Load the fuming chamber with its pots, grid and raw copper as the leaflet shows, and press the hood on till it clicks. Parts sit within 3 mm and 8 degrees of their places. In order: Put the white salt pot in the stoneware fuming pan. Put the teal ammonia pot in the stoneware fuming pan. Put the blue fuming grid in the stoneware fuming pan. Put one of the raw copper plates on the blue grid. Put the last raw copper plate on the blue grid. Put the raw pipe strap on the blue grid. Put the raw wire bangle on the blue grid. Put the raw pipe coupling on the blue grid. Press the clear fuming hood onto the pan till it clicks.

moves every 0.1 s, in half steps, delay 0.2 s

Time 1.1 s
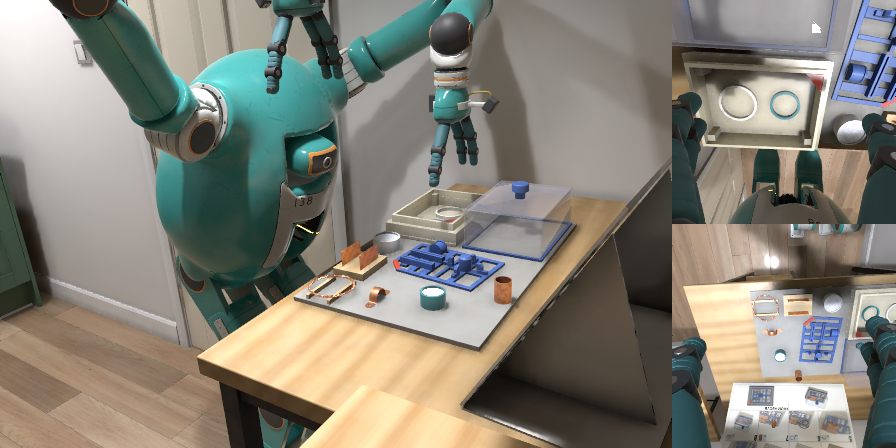C521 R484530475500600500557500582126t500425646i512574647m488574647e417492450 L546580508500600501443500418126t500575645i512426647m488426647e569508578

hold
B500499500
B500496500
B500491500
B500486500
B500482500
B500478500
B500475500
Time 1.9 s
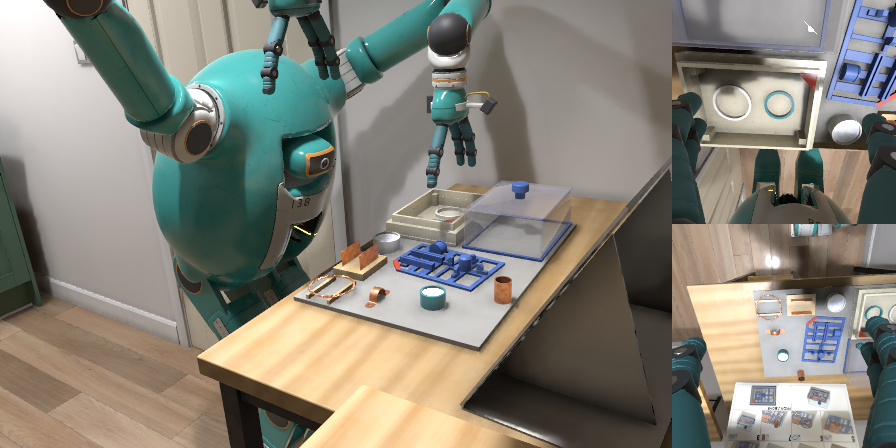C521 R481530470500600500557500582126t500425646i512574647m488574647e414492446 L543580503500600501442500418126t500575645i512426647m488426647e565508573

B500472500
B500469500
B499466500
B499464500
B500463500
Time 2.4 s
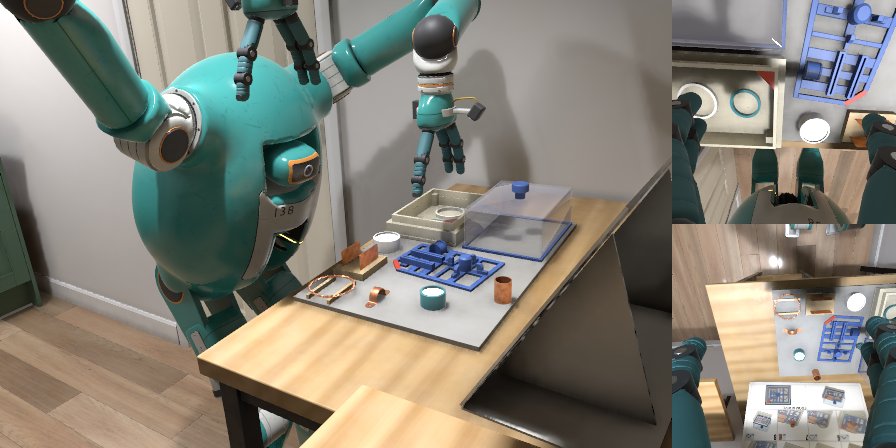C521 R472530457500600500557500582126t500425646i512574647m488574647e404492433 L534580491499600501443500418126t500575645i512426647m488426647e556508560

B500463500
B500463500
B500463501
B500463501
B500464500
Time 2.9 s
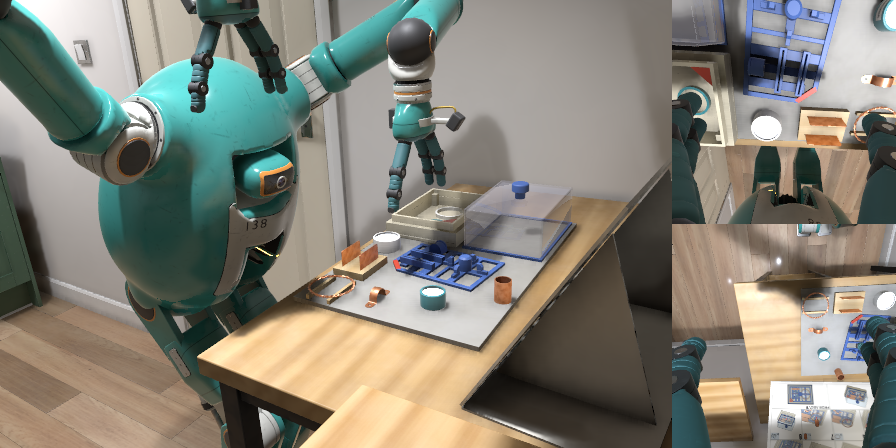C521 R461530443500600500557500582126t500425646i512574647m488574647e393492416 L523580476500600501443500418126t500575645i512426647m488426647e544508544

B500467500
B500470500
B500472500
B499475500
B499479500
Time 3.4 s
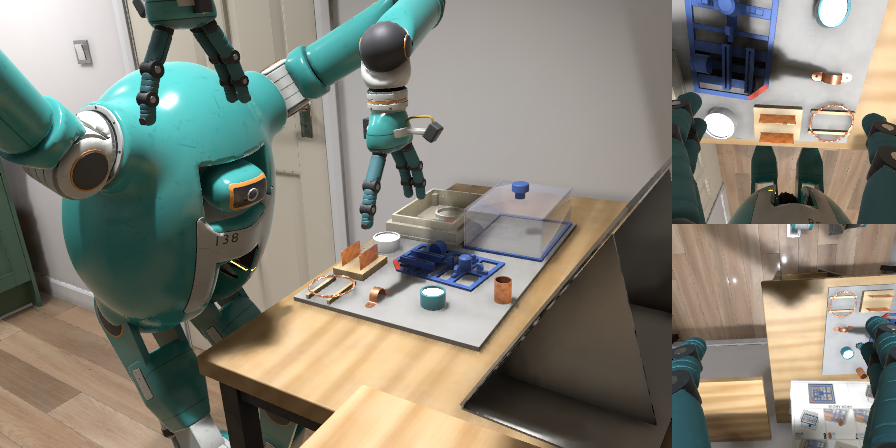C521 R450530426500600500557500582126t500425646i512574647m488574647e383492402 L512580460500600501443500418126t500575645i512426647m488426647e534508530

B500483500
B500487500
B500491500
hold
hold
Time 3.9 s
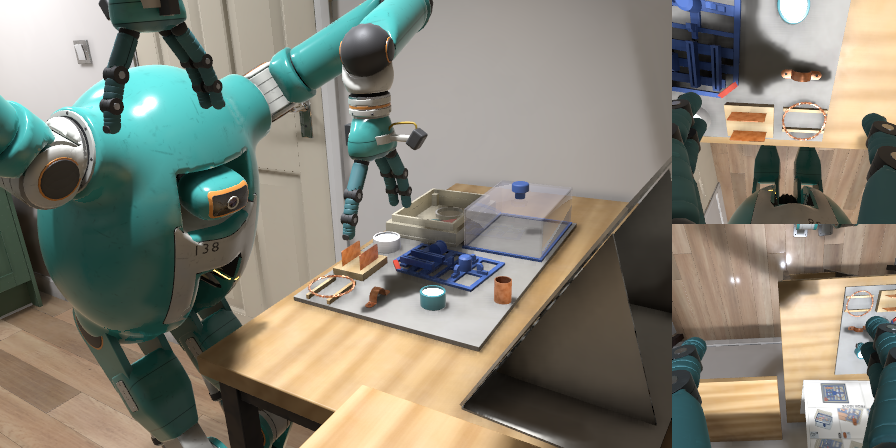C521 R444530419500600500557500582126t500425646i512574647m488574647e378492395 L507580452500600501443501418126t500575645i512426647m488426647e529508523

hold
hold
hold
R495514493 L502506515500488500500t500498500i500502500m500502500
R492528488 L504514534500476500500t500490500i500510500m500510500
